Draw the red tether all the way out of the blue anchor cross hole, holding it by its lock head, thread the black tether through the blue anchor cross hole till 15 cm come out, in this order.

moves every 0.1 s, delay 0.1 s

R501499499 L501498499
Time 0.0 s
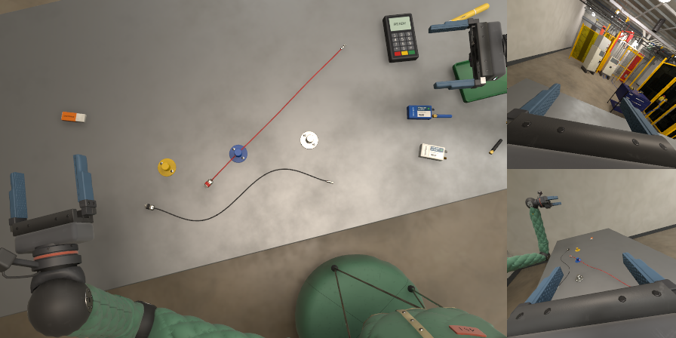C582 R592709342401513495495496600110e747752288 L417665279481507598594474520110e426781190

hold
L502499499
L503501500499501501500
L504503501499501502500
L504504502499501502500e500503494
L505506503498502502500e499502491
L506508503497503503500e500502492
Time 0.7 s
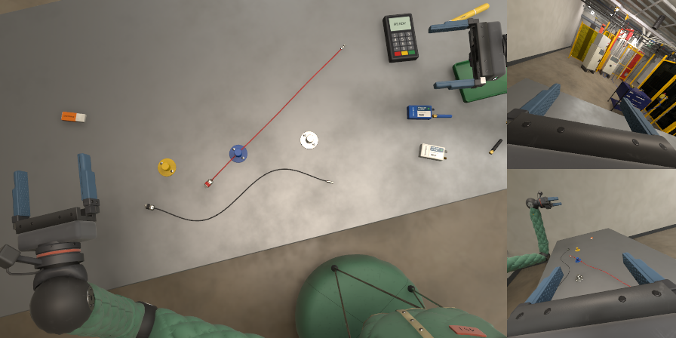C582 R592709342401513495495496600110e747752288 L418667280482508598595476519110e426782189

R501498499 L507510504497503503500e501504493
L508512505497504503500e500504490
L509514506496504504500e499503487
L509515506496504504500e500503487
L510517505496505504500e501503488
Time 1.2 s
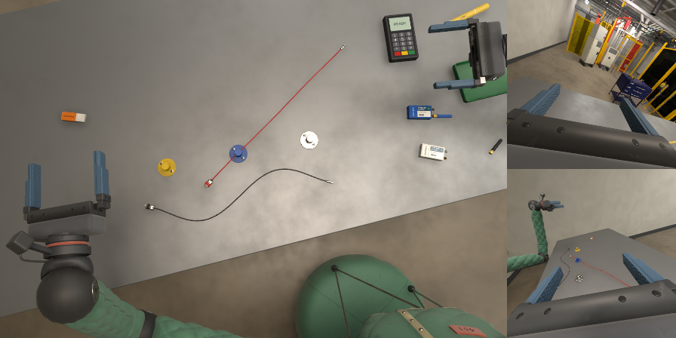C582 R592709342401513495495496600110e747752288 L421673283487513598597482515110e426783184

L511519505495506505500e500503485
L512519506495506505500e499501484
L512521506495506505500e499501483
L513523506495507505500e499501482
L514524505495507505500e499499480
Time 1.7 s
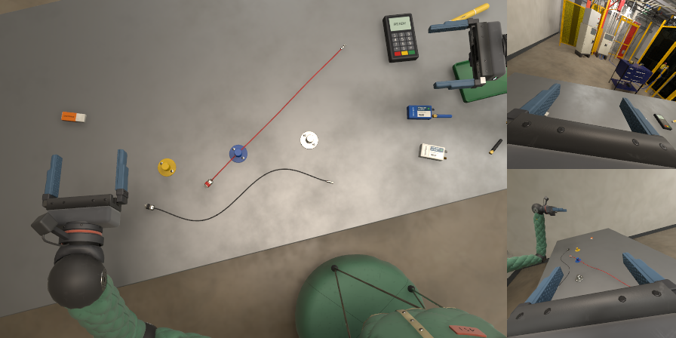C582 R592709342401513495495496600110e747752288 L426686287496522598600492505110e426784175

L514524504495507505500e500499481
L515525504494508504500e499498482
L515526503494508504500e499497481
L515527503495508504500e499497480
L516527502495509504500e499496480
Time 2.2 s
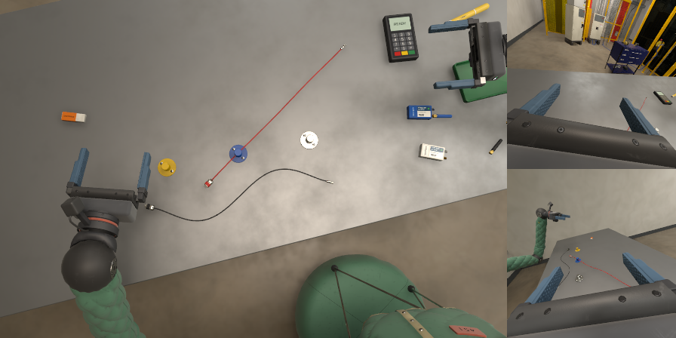C582 R592709342401513495495496600110e747752288 L434701290508532594600501491110e426785165

L516527501495509504500e498493480
L516527500495509504500e498493480
L517528499495509504500e499493481
L517527498495509503500e499492482
L516526497496508502500e499491482
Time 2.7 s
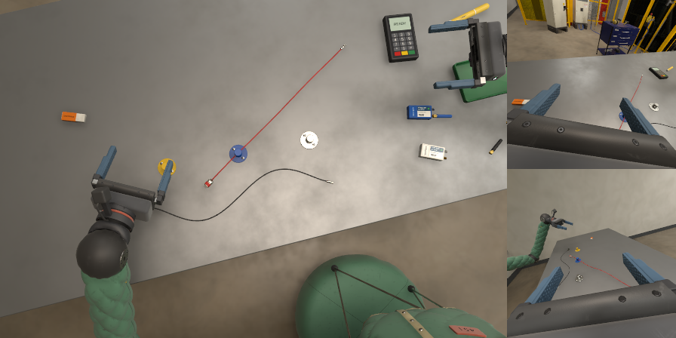C582 R592709342401513495495496600110e747752288 L441715291519541589597506476110e426783154

L516526496496508502500e498489482
L516525496496509502500e498489484
L516525495496509502500e498487485
L515524494496508501500e498487485
L515522494496508501500e497487487
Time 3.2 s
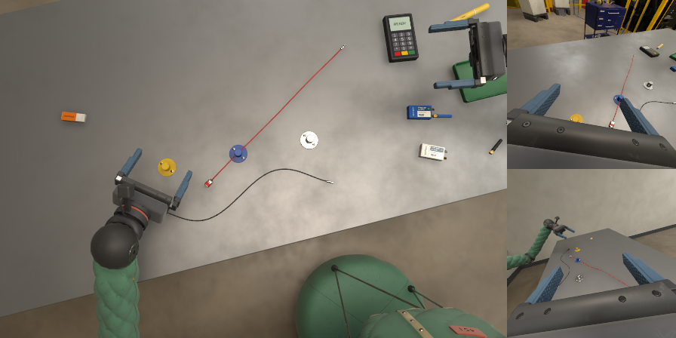C582 R592709342401513495495496600110e747752288 L451732290533549581591508459110e426778143

L514521494497507501500e497486487
L514520494497507500500e498488489
L514519493497507500500e498487491
L513518493497507500500e497486490
L512516493498506500500e497487492
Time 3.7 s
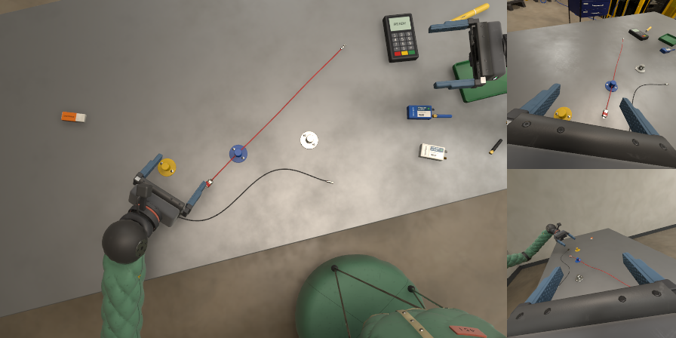C582 R592709342401513495495496600110e747752288 L457744287542554573585506447110e426773135

L511514493498505500500e498489494
L511514493498505499500e498488494
L510513493498505499500e498489494
L509511494498504500500e497489496
L508509495499503500500e497489497
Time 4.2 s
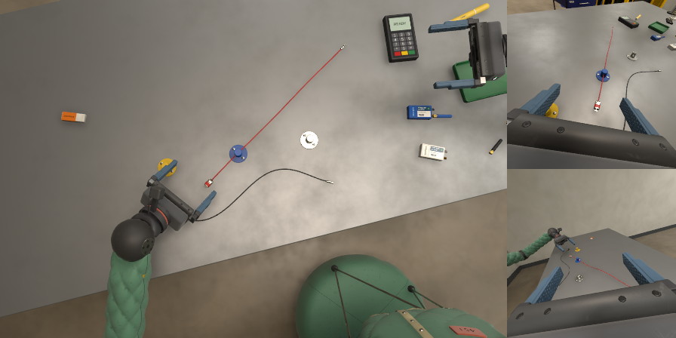C582 R592709342401513495495496600110e747752288 L463754284550556566579503438110e425768130

L507508495499503499500e498492498
L506506495499503499500e498492499
L506505496499502500500e497491500
L505504496499502500500e497493500
L504502497e498494501
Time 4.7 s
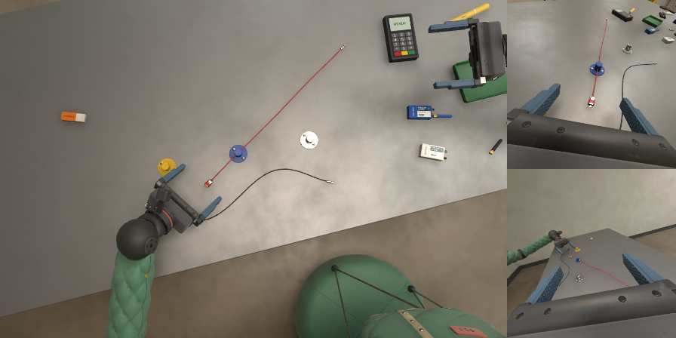C582 R592709342401513495495496600110e747752288 L467759282554557562575501434110e425765128

L503501498e498495502
Le498496503
hold
L501498499
hold
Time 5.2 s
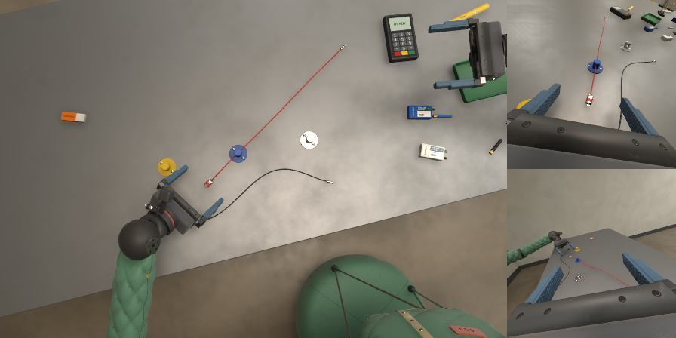C582 R592709342401513495495496600110e747752288 L468761281555557560574500433110e425764127

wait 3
L502497499
L502496498
hold
L501498499
hold
L501499499500501500460
L502502500500501500460
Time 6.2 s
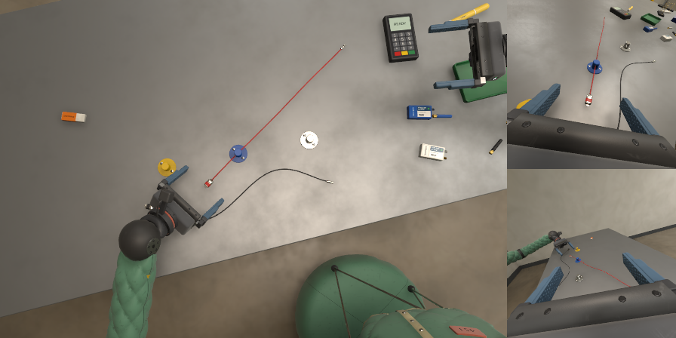C582 R592709342401513495495496600110e747752288 L468760280555557560574500433110e425764127

L503507502500500500460
L504511504500500500460
L505513504500500500476
L505513504
L504510503
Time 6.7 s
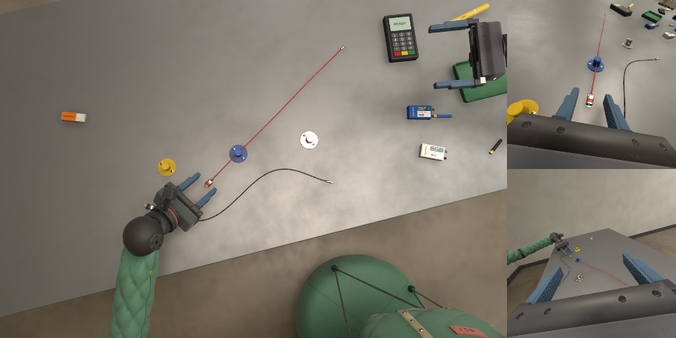C582 R592709342401513495495496600110e747752288 L470766282556557560573500432046e425764127

L503507502
hold
hold
L501498499501500500460
L501498499501500500460
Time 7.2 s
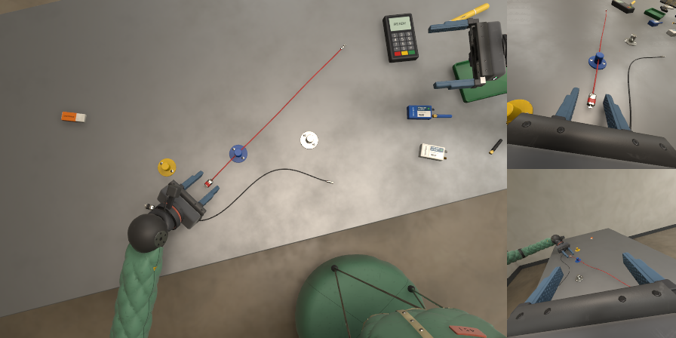C582 R592709342401513495495496600110e747752288 L470769284556557560573500432046e425764128

L501498499500500500460
L501498499500500500475
hold
hold
hold
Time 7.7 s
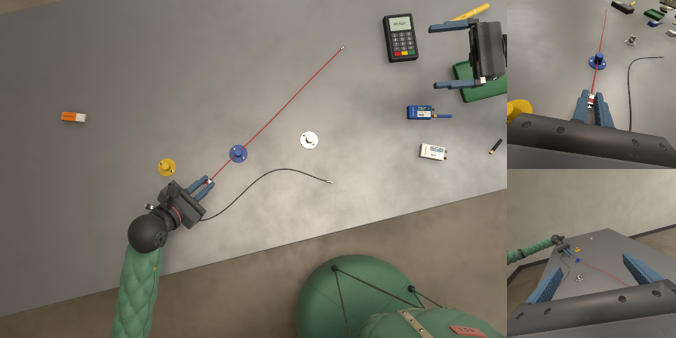C582 R592709342401513495495496600110e747752288 L471769284556557560573500432013e425764128

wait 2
L492495497e498495501
L481492494500501501500
L469488491
L461485489499502500500
L455486488499503500500e500501501
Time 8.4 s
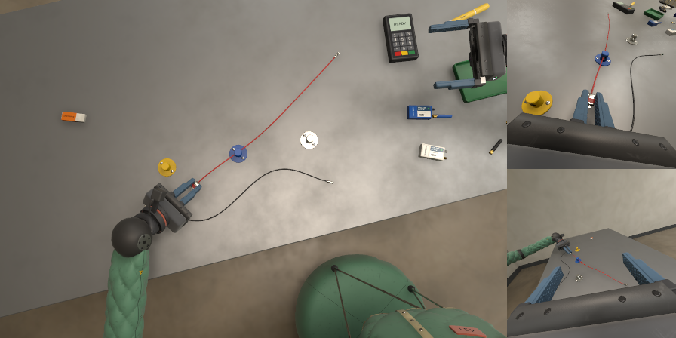C582 R592709342401513495495496600110e747752288 L460766281556557560573500431013e426765126

L451490488e500499501
L450494487500502501500e500500501
L451496486500503501500e498498503
L450497487499503501500
L451498487499502501500
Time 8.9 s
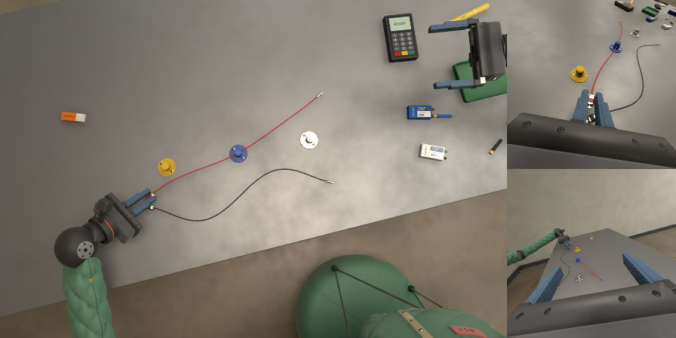C582 R592709342401513495495496600110e747752288 L432763274559558556569500427013e427767125

L451498487499502501500
L451498487499502501500e494490509
L450498487500502501500e493487510
L451499486500502501500e492486512
L451499486499502501500
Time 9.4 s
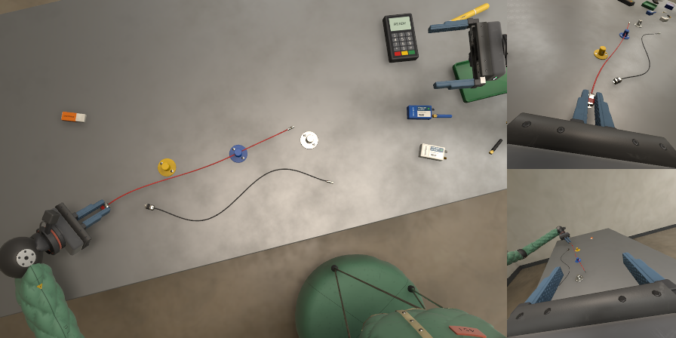C582 R592709342401513495495496600110e747752288 L407762267561559553566500425013e425765128

L452498487499502501500
L453498488499502501500
L455497488500502502500
L462498490500502502500
L470498492e492481515
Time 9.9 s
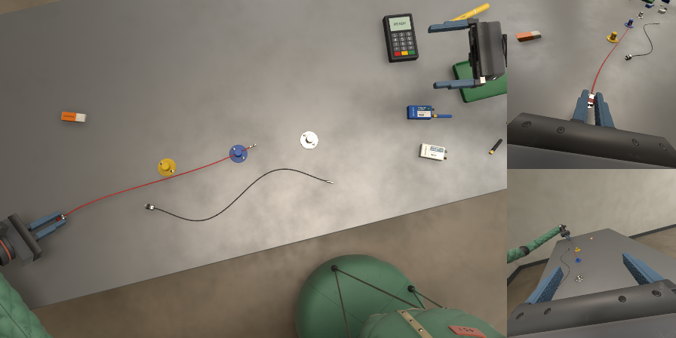C582 R592709342401513495495496600110e747752288 L380763260563560550562500422013e421759135

L473498492499501501500
L472498491499502501500
L469501491
L465504489
L464509486499499502500
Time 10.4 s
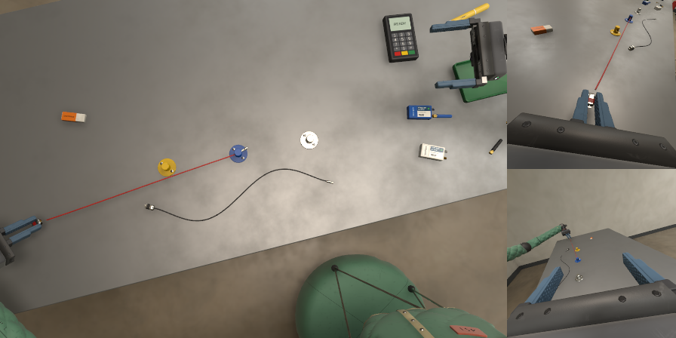C582 R593709342401513495495496600110e748752288 L364763257565560547559499419014e418751143

L466511487
R503499499 L483508496500500501500
R506499500 L497500500
hold
L502497499
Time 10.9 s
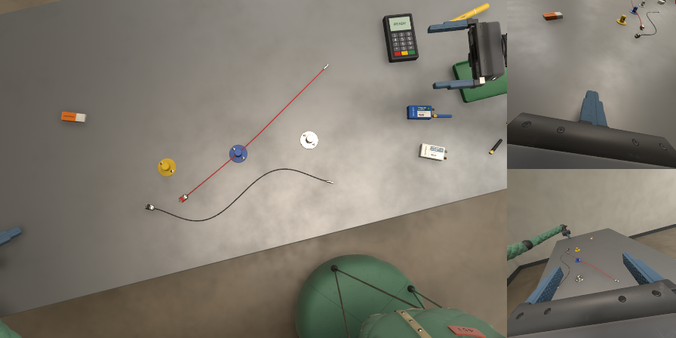C582 R592709342401513495495496600110e748752288 L351768252564560547559500420000e416746149

hold
L501498499500500500540
R501499499 L508495500500500500540
L517492502500500500540
L528488504500499500540
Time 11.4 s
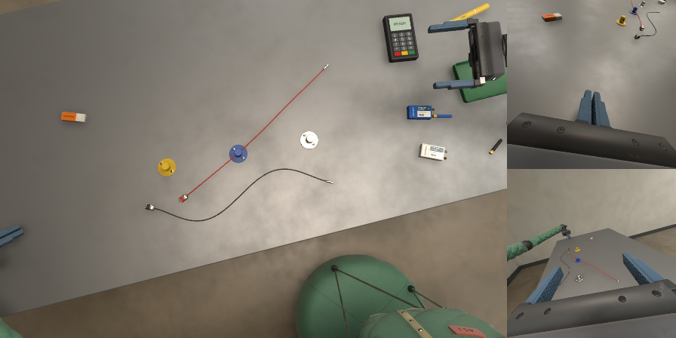C582 R592709342401514495495496600110e747752288 L353767253564561547560500420015e416746148

L537485506500499500521
L542486506
L545487508500500500500e506512485
L547490509e506511486
L551494509500499500500e507513485
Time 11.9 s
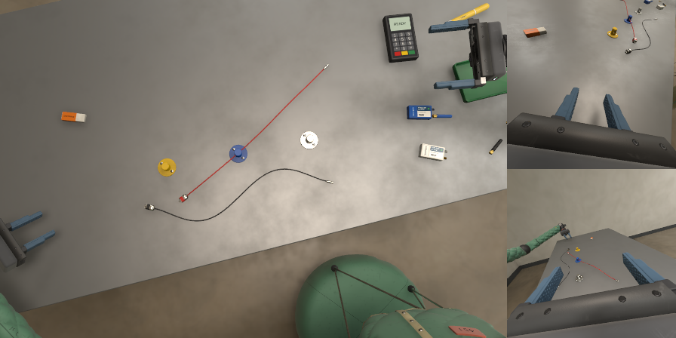C582 R592709342401513495495496600110e748752288 L374761257563562548561500420046e420756139

L552496509
L552497509
L552498509500500500500
L552498509500499500500e505507491
L551499509e504504492
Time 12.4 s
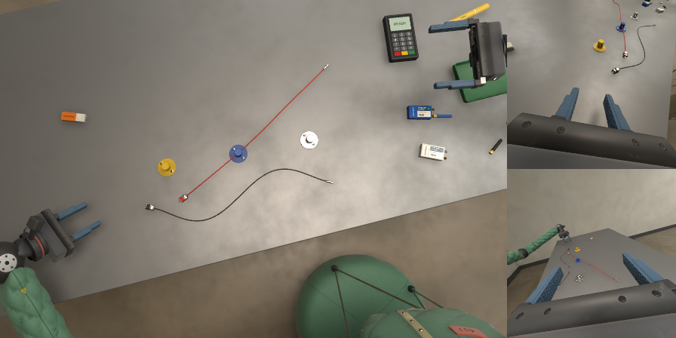C582 R592709342401513495495496600110e747752288 L403760263561562549562500421046e424765130

L552499509e503504495
L551499509500499500500e502503497
L552499509e501502498
L549500508e500500499
L544503506500499500500
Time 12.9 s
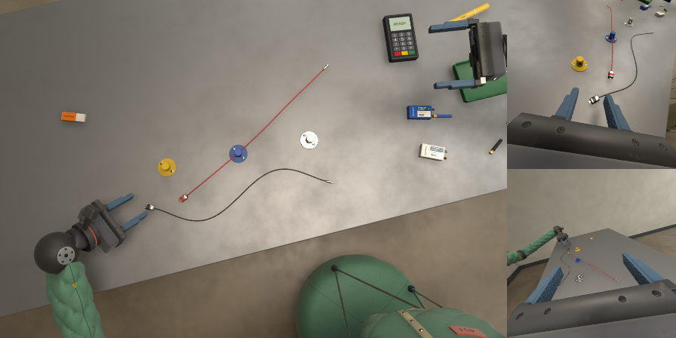C582 R592709342401513495495496600110e747752288 L431760268560563549563500422046e427768126

L541505505
L539506504
L532505503e499497501
L524504502e498495501
L514502500
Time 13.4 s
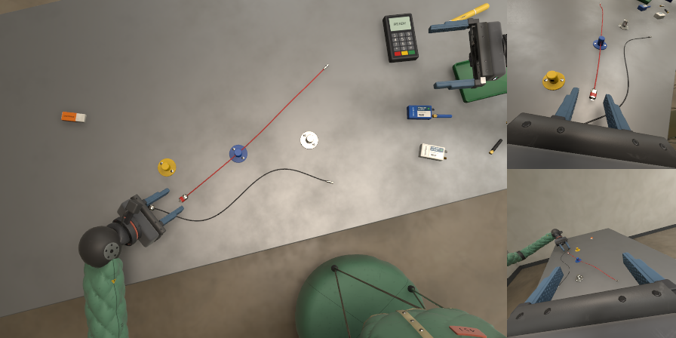C582 R592709342401513495495496600110e747752288 L451764271560563550564500423046e428769124

hold
L501498499
hold
hold
L503502501
L505508504
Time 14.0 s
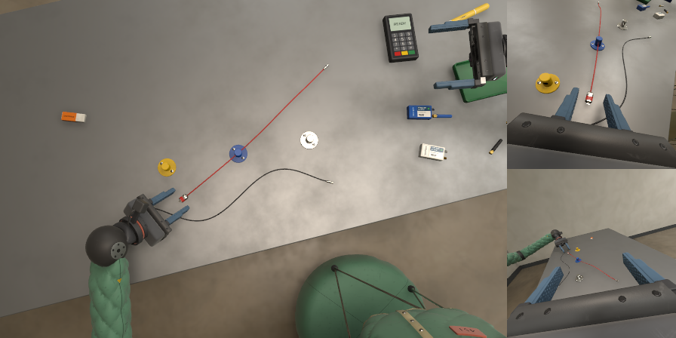C582 R592709342401513495495496600110e747752288 L453765272560563550564500423046e428769124

L505510505
L505509504
L504506502
hold
L501499499
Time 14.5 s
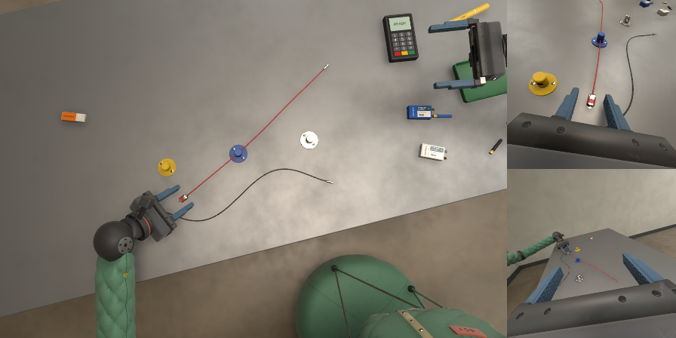C582 R592709342401513495495496600110e747752288 L455770274560563550564500423046e427769125

hold
L501498499500499500460
L501498499500499500460
L501498499500500500460
L501498499500500500470
hold
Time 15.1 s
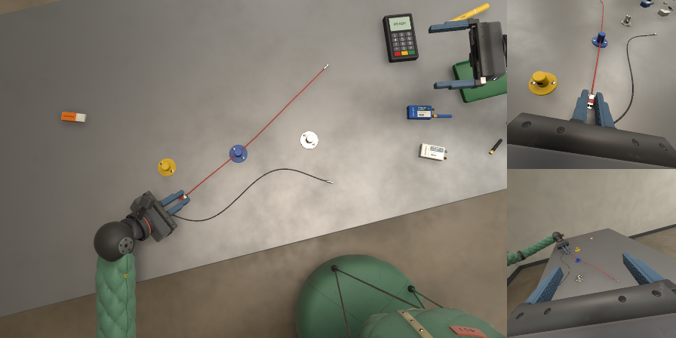C582 R592709342401513495495496600110e747752288 L455770274560563550564500423013e428769125

hold
hold
hold
L492493499
L482488498
L473484496e496493505
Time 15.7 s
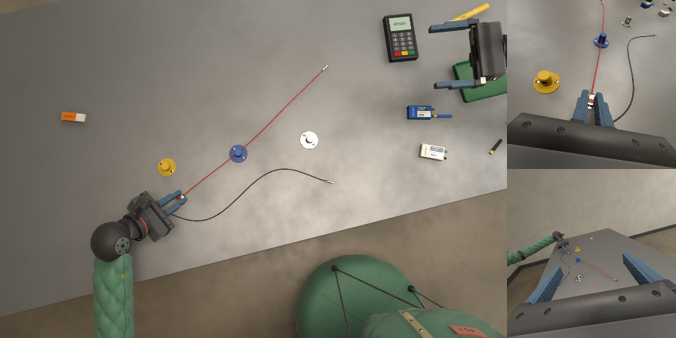C582 R592709342401513495495496600110e747752288 L452768274560563550564500424013e428769125

L465483494
L460487492
L459492492
L462495492e497495504
L470497493e497494502
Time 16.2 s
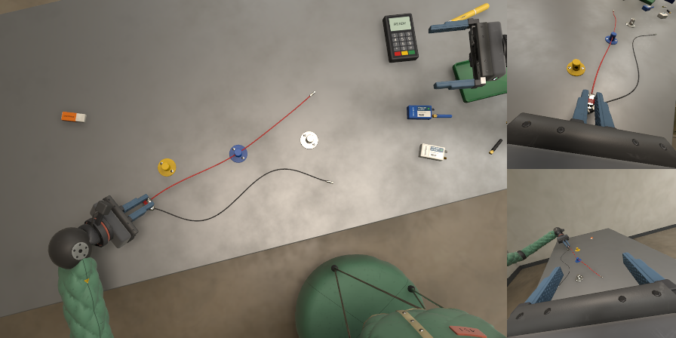C582 R592709342401513495495496600110e747752288 L431763270560562550564500423013e427768126

L485498496
hold
hold
hold
hold
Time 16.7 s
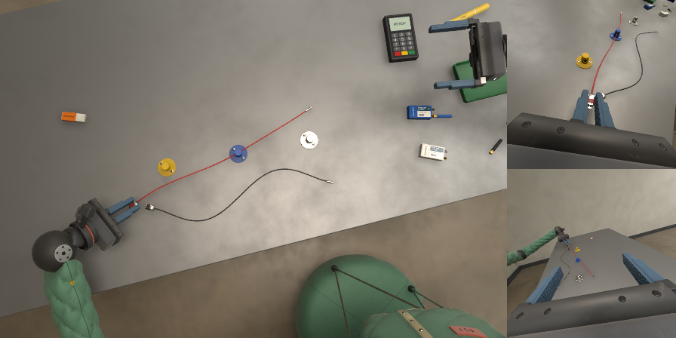C582 R592709342401513495495496600110e747752288 L425763269560563550564500424013e427767126

L491498497
L480498495
L469498492500501500500
L461498490500502500500e494491509
L454498489500502500500e493487509
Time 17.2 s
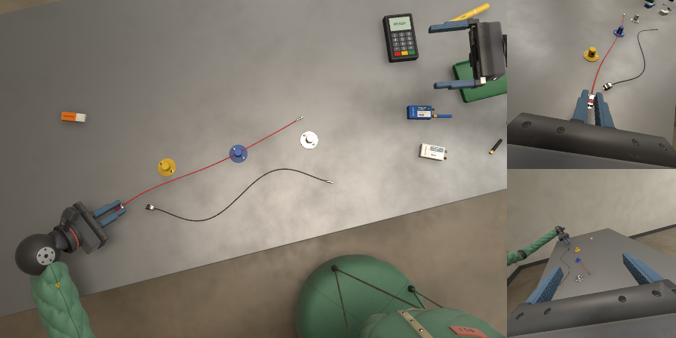C582 R592709342401513495495496600110e747752288 L415763266560563549564500423013e426767127

L451498489500502501500
L451498488500502501500
L452498489500502501500
L453498489500502500500
L458497490500502500500e490478517
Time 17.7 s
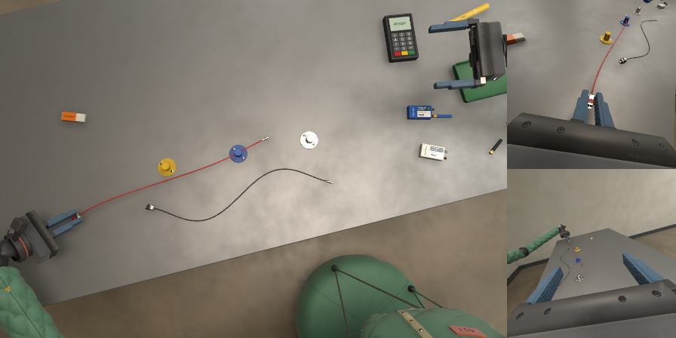C582 R592709342401513495495496600110e747752288 L387763261562562547560500420013e423762133

L463498491
L469498492500501501500
L472498493500501501500
L472499493500501501500
L469501491500501501500
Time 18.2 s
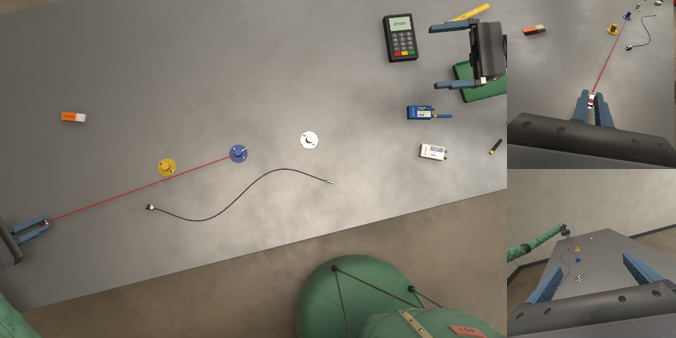C582 R592709342401513495495496600110e748752288 L369763257564562545558500418013e419754141

L464505490
L462510488499499502500
L462512487
R499498498 L471510490
R505498499 L489505498
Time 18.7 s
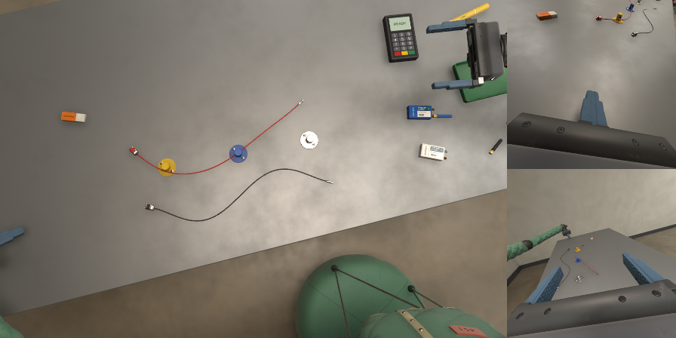C582 R590709341401514495494496600110e747752288 L351768252565562545557500418000e416746149

L500498501
R506499500 L504496502
hold
L500500498
L500499497
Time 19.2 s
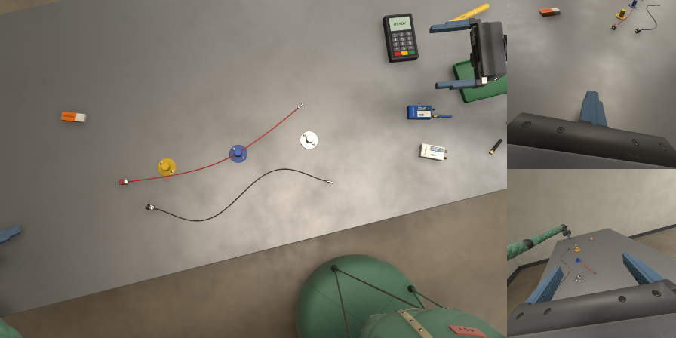C582 R593709342401513495495496600110e748752287 L350769253564563544557500418000e415744151

hold
hold
L502497499
hold
L502498499500500500540
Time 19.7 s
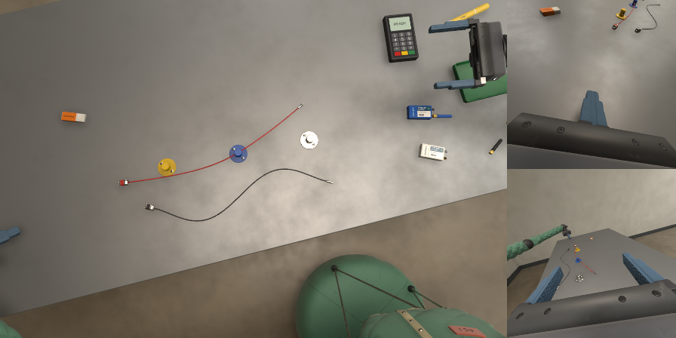C582 R592709342401513495495496600110e748752288 L350769252564563544557500418000e415744151

L508494501500501500540
L516489505500503501540
L525484509500506501521
L534481513500507501500
L541483517500508501500
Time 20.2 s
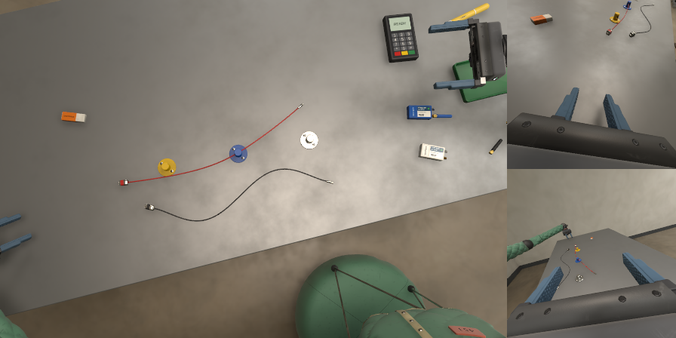C582 R592709342401513495495496600110e748752288 L358764256566564540552501414046e416745150

L545488518500509501500
L547493519499510500500e499494504
L548497519499510500500e498491505
L549498520500510501500e498491506
L549498520500510501500e498491508
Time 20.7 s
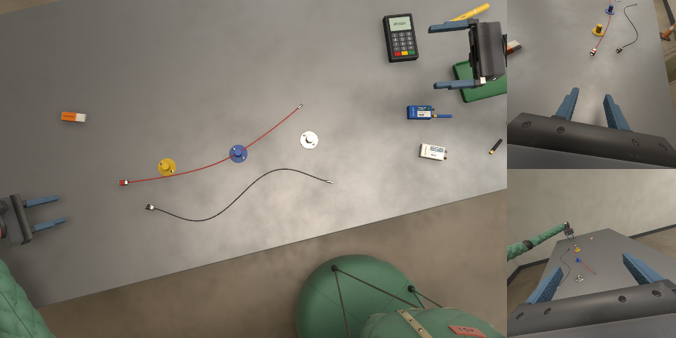C582 R592709342401513495494496600110e747752288 L382761266570565527536500407046e416746149

L548498520500509501500e497489511
L547499520500509501500e497486512
L543502519500509500500
L537505517500507500500
L528505513500505500500
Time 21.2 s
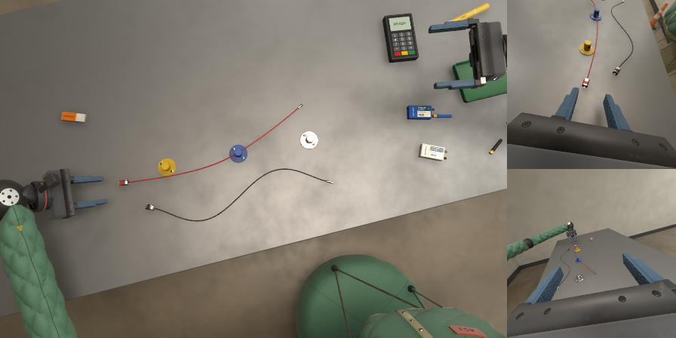C582 R592709342401513495495496600110e747752288 L407762278573567514519500402046e415742153

L519503509500504500500
L511501505
L505499501
hold
hold
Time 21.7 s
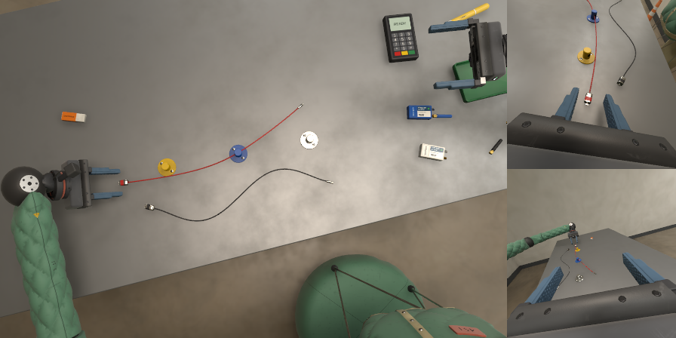C582 R592709342401513495495496600110e748752288 L414764282573567511514500401046e414739156

L503504500
L506510502
L507511502
L506509501500501501500
L504505500
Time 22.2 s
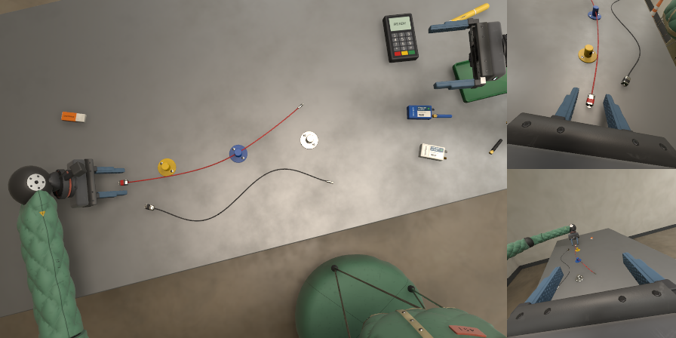C582 R592709342401513495495496600110e747752288 L416769283573567511514500401046e414739156

L502500500500500500500
hold
hold
L501498499500500500460
L501498499500500500460
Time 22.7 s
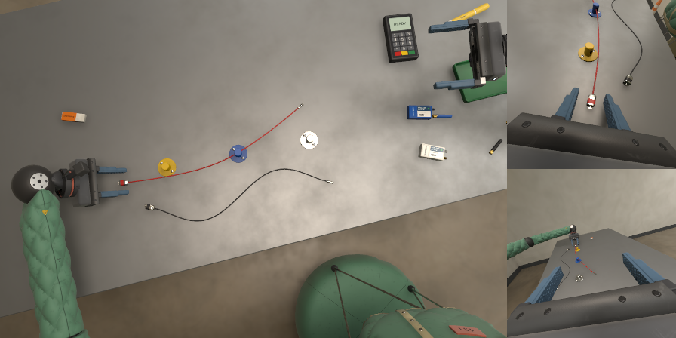C582 R592709342401513495495496600110e747752288 L417770283573567510514500401046e414739156

L502498499500500500460
hold
L501498499
hold
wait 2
L501490494501497500500
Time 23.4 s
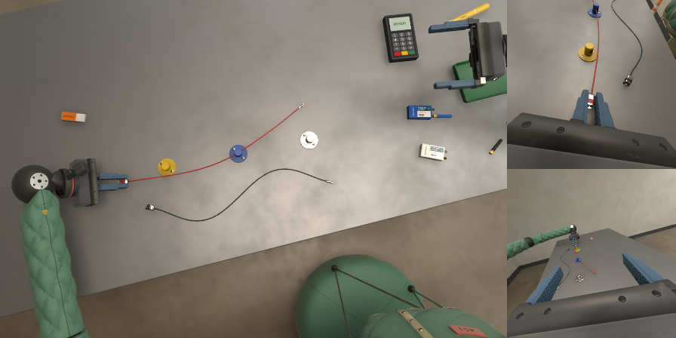C582 R592709342401513495495496600110e748752288 L417770283573567510514500401013e414739157

L502482489501493500500
L504476482501489500500e505521479
L507475476500486499500e508526472
L511483469500485499500e512535467
L514492464501485499500e517540461
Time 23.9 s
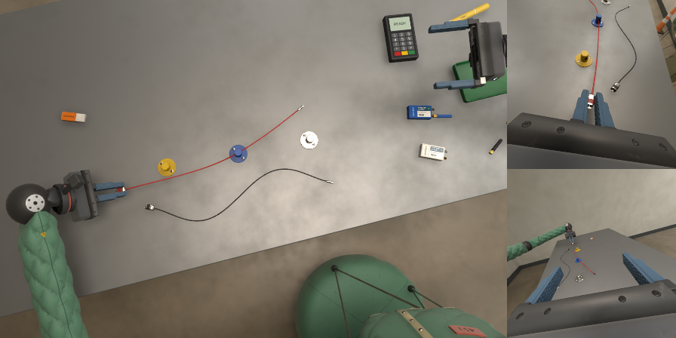C582 R592709342401513495495496600110e748752288 L418763278571567520527501404013e417750145

L515497460501484498500e522542457
L515498460500484498500e524538459
L515498459500484499500e526535460
L513498460501484499500e528531461
L507499465501486499500
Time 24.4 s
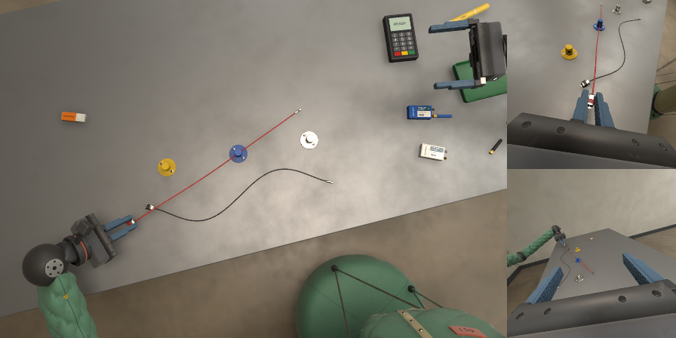C582 R592709342401513495495496600110e747752288 L426760255561566544558501418013e430773122

L501499471500488499500
L499500479500493499500
L497500483500496499500
L493500480
L488501473
